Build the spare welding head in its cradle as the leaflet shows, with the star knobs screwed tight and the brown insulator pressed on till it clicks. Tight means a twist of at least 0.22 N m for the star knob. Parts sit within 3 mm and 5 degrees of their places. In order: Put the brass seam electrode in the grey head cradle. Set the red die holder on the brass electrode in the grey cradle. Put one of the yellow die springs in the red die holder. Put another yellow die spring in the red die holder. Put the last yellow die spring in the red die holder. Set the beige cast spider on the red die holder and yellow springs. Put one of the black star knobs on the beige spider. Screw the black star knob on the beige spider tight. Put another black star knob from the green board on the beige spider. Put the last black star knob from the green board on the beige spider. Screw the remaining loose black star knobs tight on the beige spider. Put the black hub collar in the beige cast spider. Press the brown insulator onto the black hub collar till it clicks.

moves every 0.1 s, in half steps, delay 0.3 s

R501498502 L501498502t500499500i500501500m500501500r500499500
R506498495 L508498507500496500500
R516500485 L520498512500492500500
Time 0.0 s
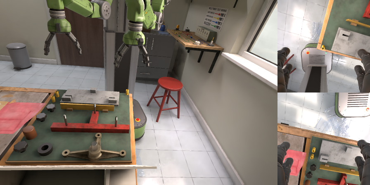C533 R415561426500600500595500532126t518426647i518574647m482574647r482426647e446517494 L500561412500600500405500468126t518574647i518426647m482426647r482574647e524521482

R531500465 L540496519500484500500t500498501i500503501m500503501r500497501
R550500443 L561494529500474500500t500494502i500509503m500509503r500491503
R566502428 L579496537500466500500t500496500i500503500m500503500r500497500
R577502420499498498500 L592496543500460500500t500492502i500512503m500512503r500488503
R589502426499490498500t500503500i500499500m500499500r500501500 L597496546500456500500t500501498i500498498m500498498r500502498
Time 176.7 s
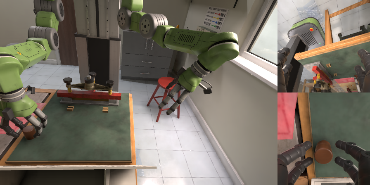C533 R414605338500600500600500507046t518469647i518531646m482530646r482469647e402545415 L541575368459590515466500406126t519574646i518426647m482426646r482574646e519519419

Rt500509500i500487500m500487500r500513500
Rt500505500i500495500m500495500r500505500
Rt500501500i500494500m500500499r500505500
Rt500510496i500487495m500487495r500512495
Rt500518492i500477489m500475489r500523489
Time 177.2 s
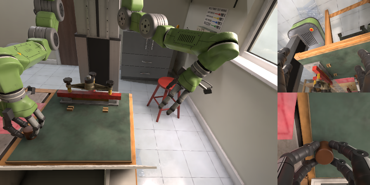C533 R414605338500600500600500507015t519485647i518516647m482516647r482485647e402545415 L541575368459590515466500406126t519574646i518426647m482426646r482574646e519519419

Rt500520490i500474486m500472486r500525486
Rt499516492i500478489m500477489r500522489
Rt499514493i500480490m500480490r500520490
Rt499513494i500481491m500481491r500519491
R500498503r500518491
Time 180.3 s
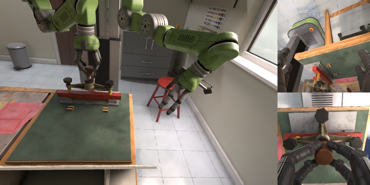C533 R454567397500600501600500507007t519489646i518513646m482512646r482488646e397532441 L541575368459590515466500406126t519574646i518426647m482426646r482574646e519519419

R498506501t498513494i501480490m501481491r501520490
R498510501i501480491m501481492r501519491
R498512501i501481491m501481492r501519491
R498512501t498512495i501481491m501481492r501519491
R498510501i501481491m501481491r501519491e497504502
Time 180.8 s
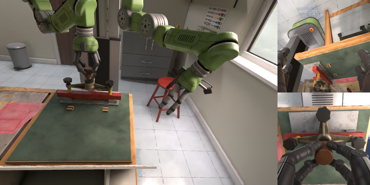C533 R453569396500600501600500507007t519489646i518513646m482512646r482488646e397533441 L541575368459590515466500406126t519574646i518426647m482426646r482574646e519519419

R498510504i501481491m501482491r501519491e495500504
R497508502i501482492m501482492r501518492e495502504
R497508502i501482492m501483493r501518492e497504502
R498508504500502500500i501482492m501483493r501518492e498502501
Ri501482492m501483493r501518492
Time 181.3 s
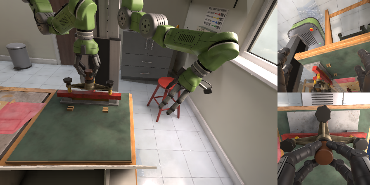C533 R453571396500600500600500507007t519489646i518513646m482512646r482488646e397534442 L541575368459590515466500406126t519574646i518426647m482426646r482574646e519519419

R497504502i501482492m501483493r501518492
R497500502i502482492m502483493r502518492
R500496503t499512495i502482492m502483493r502518492
R500494503i502482492m502483493r502517492
Ri502483492m502483493r502517492
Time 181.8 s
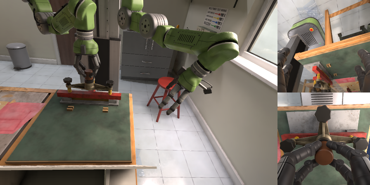C533 R453571396500600500600500507007t519489646i518513646m482513646r482488646e396534442 L541575368459590515466500406126t519574646i518426647m482426646r482574646e519519419

Rt498511495i502483492m502483493r502517492
Ri502483492m502484493r502516492
Ri502484493m502484493r502516493
Rt499508496i501488495m501488495r501512495
Rt500503499i500496499m500496499r500504499
R498494501t500499500i500501500m500501500r500499500
Rt500499500i500501500m500501500
Rt500498499i500502499m500502499r500499499
Rt499498499i500502499m500502499r500498499
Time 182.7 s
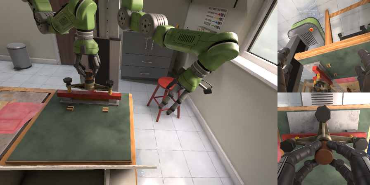C533 R453571396500600500600500507009t519488646i518513646m482513646r482487646e396534442 L541575368459590515466500406126t519574646i518426647m482426646r482574646e519519419

Rt499494500i500505500m500506500r500495500
Rt499487500i500512500m500513500r500487500
Rt499480500i500517500m500517500r500482500
Rt500486500i500513500m500513500r500486500
Rt500494500m500507500r500493500
